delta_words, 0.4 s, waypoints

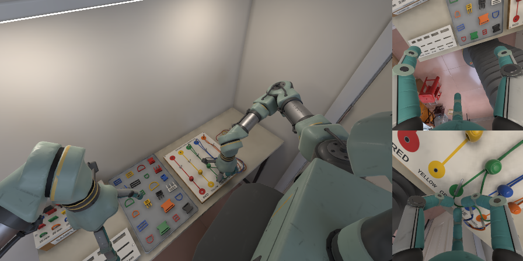R 122 742 416, 0 100 0, 50 0 87, 16, tips 0 -16 132, 14 8 133, -14 8 133. L -207 467 136, 0 100 0, 62 0 78, 142, tips 0 82 147, 71 -41 147, -71 -41 147. Base. Camera 1537, 0 73 69, 100 1 0

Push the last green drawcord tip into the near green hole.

R right 11 up 3 away 3 ccw 4t500500500i500500500m500499500 L right 0 tipaway 0 B500500500
